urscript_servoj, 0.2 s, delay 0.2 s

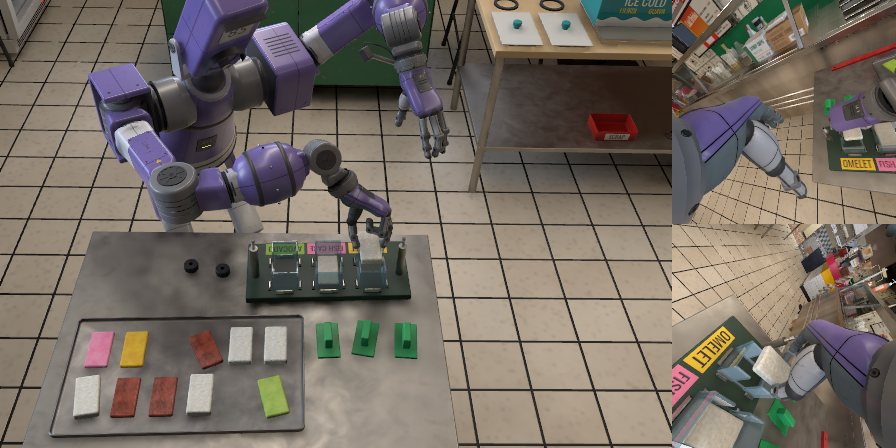R joints 126 4 -84 85 62 -67 16, 566 160 945, 33 -17 -93, 45 89 0, 26, tips 14 18 125, 15 74 125, 6 44 67, -10 41 59. L joints 20 123 39 105 107 -70 35, 500 295 1132, 0 0 -100, -100 0 0, 96, tips 15 12 123, 21 -106 124, 4 -106 125, -13 -107 122. Torso joints 315. Base. Camera 1419 -445 2019, -61 37 -70, 50 87 3
servoj([2.2060, 0.0715, -1.4616, 1.4905, 1.0774, -1.1724, 0.2722]) # right
rq_move(187) # right
set_thumb([0.014, 0.018, 0.125]) # right
set_index([0.015, 0.074, 0.125]) # right
set_middle([0.006, 0.044, 0.067]) # right
set_ring([-0.010, 0.041, 0.059]) # right
servoj([0.3541, 2.1471, 0.6812, 1.8241, 1.8614, -1.2238, 0.6157]) # left
rq_move(0) # left
set_thumb([0.015, 0.012, 0.123]) # left
set_index([0.021, -0.106, 0.124]) # left
set_middle([0.004, -0.106, 0.125]) # left
set_ring([-0.013, -0.107, 0.122]) # left
set_torso([0.315])
set_base([0.000, 0.000, 0.0000])

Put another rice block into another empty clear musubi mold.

servoj([2.1837, 0.0458, -1.4743, 1.4827, 1.0431, -1.1619, 0.2964]) # right
rq_move(226) # right
set_thumb([0.014, 0.024, 0.124]) # right
set_index([0.016, 0.069, 0.125]) # right
servoj([0.3550, 2.1463, 0.6816, 1.8237, 1.8617, -1.2237, 0.6151]) # left
